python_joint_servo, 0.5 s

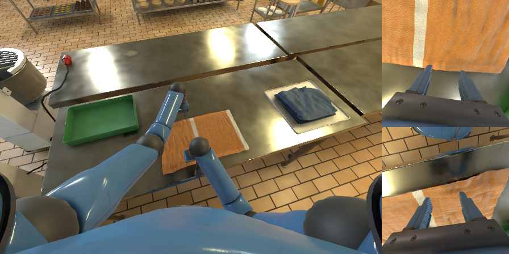R joints -35 -3 116 -1 -101 18, 388 -9 56, 18 10 -98, -28 96 5, 61. L joints -15 41 53 0 -94 31, 642 64 56, 0 1 -100, -27 96 1, 59. Torso joints 785. Base. Head 0 57. Camera 100 0 797, 54 0 -84, 0 -100 0
right.servo_j([-0.602, -0.051, 2.024, -0.018, -1.768, 0.323])
right.gripper.move(0.061)
left.servo_j([-0.266, 0.707, 0.925, -0.006, -1.636, 0.539])
left.gripper.move(0.059)
torso.move(0.785)
base.move(0.000, 0.000, 0.000)
head.move(0.001, 0.999)

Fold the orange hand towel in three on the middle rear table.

right.servo_j([-0.601, -0.045, 2.041, -0.018, -1.790, 0.322])
left.servo_j([-0.266, 0.708, 0.946, -0.007, -1.658, 0.539])
torso.move(0.771)
head.move(0.000, 0.999)
